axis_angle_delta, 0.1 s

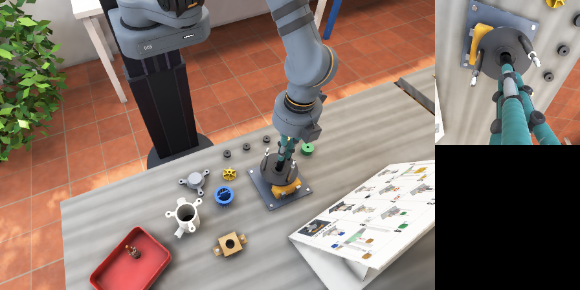R 590 212 974, 0 0 -100, -50 -86 0, 6. Base. Camera 894 -88 1581, -55 20 -81, 39 92 -4

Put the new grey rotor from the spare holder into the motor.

position: 0.1 0.0 -0.6; rotation: -0.46 -0.76 0.46 0.1; gripper: 0.0
base: 0.0 0.0 0.0
